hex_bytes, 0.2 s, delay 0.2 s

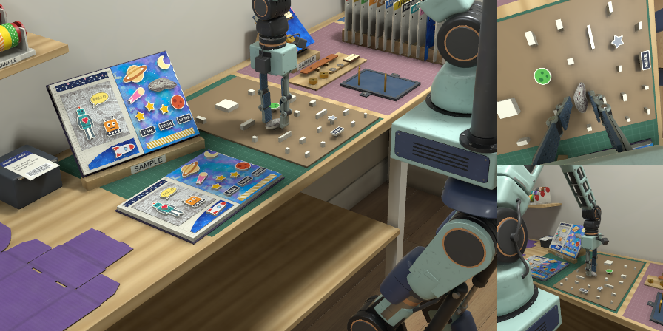R 26 877 1803, 0 100 -1, 78 -1 -63, 41. Base. Camera 917, -2 49 87, 100 4 0

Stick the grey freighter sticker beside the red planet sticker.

8008007FB800800800D19800800800
